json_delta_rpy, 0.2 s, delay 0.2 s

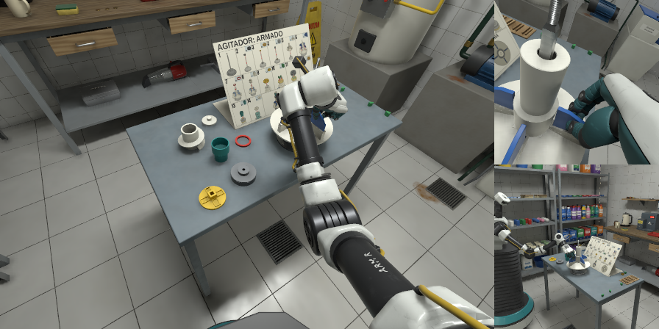R 635 -447 148, 30 -2 -95, 19 -98 8, 0, tips 16 38 123, 24 52 125, 7 52 125, -10 43 56, -22 42 51. Base. Head -18 42. Camera 137 -30 607, 61 -23 -76, -31 -95 4

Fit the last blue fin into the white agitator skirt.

{"arm": {"position": {"x": -0.8, "y": -1.0, "z": -3.9}, "rotation": {"roll": 0.3, "pitch": -1.4, "yaw": 0.3}}}
